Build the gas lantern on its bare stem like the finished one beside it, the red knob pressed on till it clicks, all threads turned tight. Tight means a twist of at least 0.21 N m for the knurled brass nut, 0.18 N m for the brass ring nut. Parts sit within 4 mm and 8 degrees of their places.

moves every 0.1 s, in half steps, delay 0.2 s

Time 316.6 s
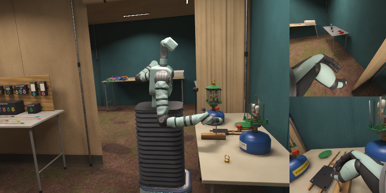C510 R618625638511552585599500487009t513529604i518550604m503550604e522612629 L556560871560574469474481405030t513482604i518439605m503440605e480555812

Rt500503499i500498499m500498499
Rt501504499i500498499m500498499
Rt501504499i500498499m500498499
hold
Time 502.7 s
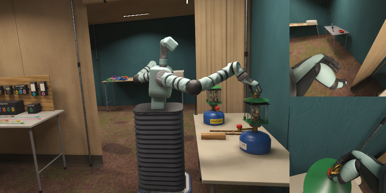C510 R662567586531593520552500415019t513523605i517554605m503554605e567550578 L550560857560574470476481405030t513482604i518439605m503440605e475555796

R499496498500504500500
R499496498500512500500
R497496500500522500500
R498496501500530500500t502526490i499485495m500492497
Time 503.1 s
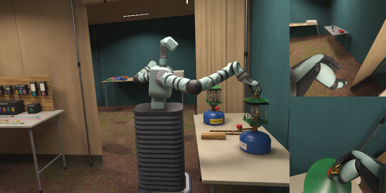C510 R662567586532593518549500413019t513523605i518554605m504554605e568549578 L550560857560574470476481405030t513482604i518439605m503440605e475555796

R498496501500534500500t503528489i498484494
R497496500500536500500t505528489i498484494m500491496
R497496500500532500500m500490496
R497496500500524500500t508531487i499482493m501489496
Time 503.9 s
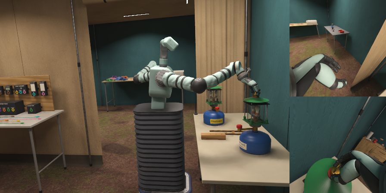C510 R662567586536593505514500401018t509524604i519554605m504555605e575548583 L550560857560574470476481405030t513482604i518439605m503440605e475555796

hold
R499498498
Rt510531486i498482492
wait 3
Rt511531486i497482492m499488495
hold
hold
Rt508523492i497487495m501492497
Rt502507498i499496499m501498499
Rt499500500i500501500m501501500
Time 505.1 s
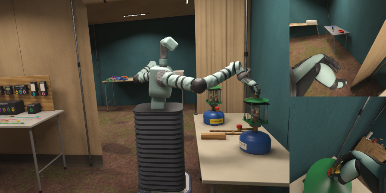C510 R662567586536593505514500401019t511523605i520554605m503555605e575548583 L550560857560574470476481405030t513482604i518439605m503440605e475555796

Rt499499500i501501500m500502500
Rt500499500i500502500m500502501
Rt500499499i500502500m500503500
Rt501494499i500506500m500507500
Rt502491499i499509500m500510500
Rt502493500i498507500m500506500
Rt501497500
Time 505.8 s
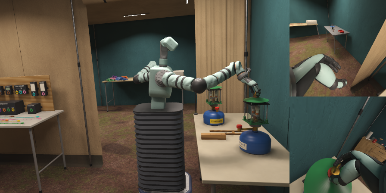C510 R662567586536593505513500401029t511518604i521559605m504561605e575548583 L550560857560574470476481405030t513482604i518439605m503440605e475555796

Ri498501500
hold
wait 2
R497496500500486500500
R498494497500470500500
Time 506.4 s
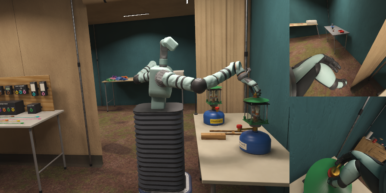C510 R662567586536593505514500401039t512513604i518564605m503565605e575548583 L550560857560574470476481405030t513482604i518439605m503440605e475555796

R498494497500464497500
R498496497500464497500
R498498497499466498500
R499500498500468500500
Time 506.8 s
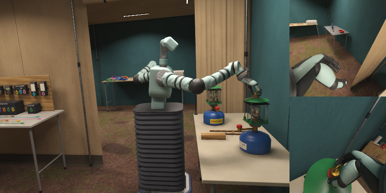C510 R662566586535593513535500406039t512513604i518564605m503565605e570549580 L550560857560574470476481405030t513482604i518439605m503440605e475555796

R500500500502480499500
R500496500502492499500
hold
hold
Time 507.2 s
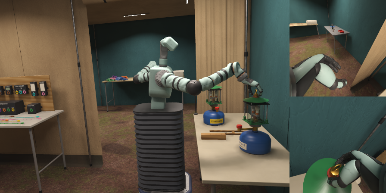C510 R662567586532593519552500414039t512513604i518564605m503565605e567550578 L550560857560574470476481405030t513482604i518439605m503440605e475555796

hold
Rt501505500i500495500m500495500
hold
Ri500495500m500495500
Rt500504500i500495500m500495500
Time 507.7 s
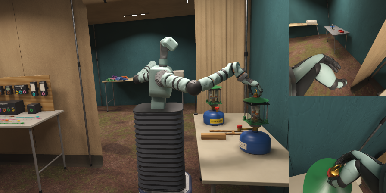C510 R662567586532593520552500415032t513516604i518561605m504561605e567550578 L550560857560574470476481405030t513482604i518439605m503440605e475555796

Ri500495500m500495500
Rt500503500i500495500m500495500
Rt500503500i500495500m500495500
Rt500501500i500501500m500498500
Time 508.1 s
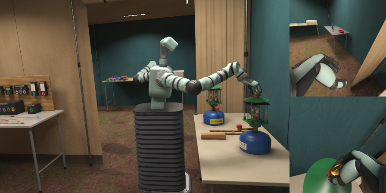C510 R662567585532593520552500415023t513520604i518555606m504555605e567550578 L550560857560574470476481405030t513482604i518439605m503440605e475555796

R498498501t501510498i500493498m500497499
Rt502521494i499486495m500493497
hold
Rt502522493i499485495m500491497
Rt502522492i499483494
Rt502523492m501492497
R497498500500504500500t502524491i499482493
R497498500500512500500
R498498501500520500500t502526490i499481493m500491497
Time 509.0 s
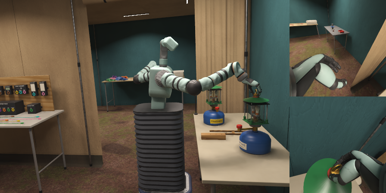C510 R662567586532593520552500414019t513522604i517554605m503553605e567550578 L550560857560574470476481405030t513482604i518439605m503440605e475555796

R498498501500528500500t503527489i499480492m500491496
R497498502500534500500
R496498501500538500500t506528489m500490496
R497498500500534500500
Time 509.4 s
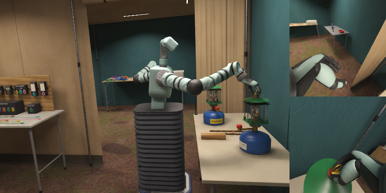C510 R662567586535593514536500407019t510523604i516554605m503554605e571549580 L550560857560574470476481405030t513482604i518439605m503440605e475555796

R497498500500524500500
R494498499500516500500
R494498499
hold
